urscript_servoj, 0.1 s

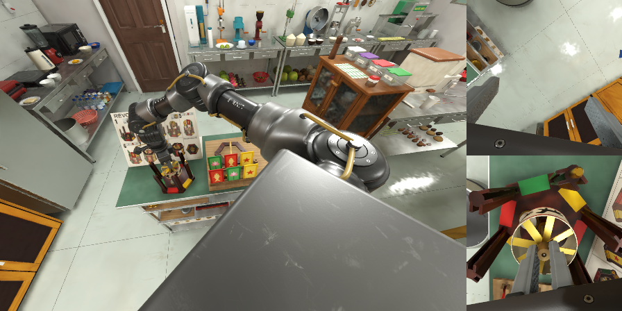R joints 90 13 -121 66 -61 12 -106, 616 -189 134, 0 -1 -100, 95 -31 0, 14. L joints -30 140 37 99 -77 40 134, 483 409 498, 0 0 -100, 0 100 0, 110. Torso joints 913. Base. Head -49 51. Camera 100 -58 743, 41 -48 -78, -76 -65 0
servoj([1.5682, 0.2211, -2.1131, 1.1444, -1.0731, 0.2102, -1.8452]) # right
rq_move(223) # right
servoj([-0.5305, 2.4508, 0.6500, 1.7342, -1.3366, 0.7005, 2.3338]) # left
rq_move(0) # left
set_torso([0.913])
set_base([0.000, 0.000, 0.0000])
set_head([-0.8630, 0.8915])

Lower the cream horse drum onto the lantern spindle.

servoj([1.5589, 0.2179, -2.1160, 1.1354, -1.0659, 0.2072, -1.8489]) # right
rq_move(255) # right
set_base([0.000, 0.000, 0.0002])
